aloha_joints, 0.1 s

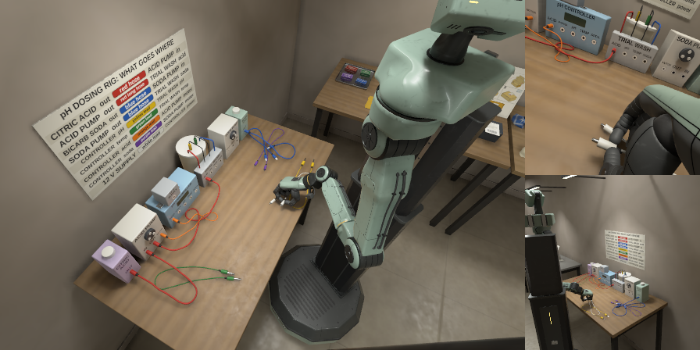R joints 114 -24 115 40 -74 -46, 120 -286 891, 28 6 -96, 36 -93 5, 0, tips 22 41 128, 25 65 130, 8 52 83, -13 48 74. Torso joints 806. Base. Camera 629 222 1976, -37 -50 -78, -82 57 3
[1.989, -0.419, 2.001, 0.690, -1.283, -0.800, 0.00, 0.022, 0.041, 0.128, 0.025, 0.065, 0.130, 0.008, 0.052, 0.083, -0.013, 0.048, 0.074, 0.806, 0.000, 0.000, 0.000]

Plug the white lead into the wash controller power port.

[1.978, -0.392, 2.077, 0.680, -1.364, -0.651, 0.00, 0.023, 0.044, 0.126, 0.025, 0.062, 0.129, 0.008, 0.052, 0.079, -0.013, 0.049, 0.071, 0.807, 0.000, 0.000, 0.000]
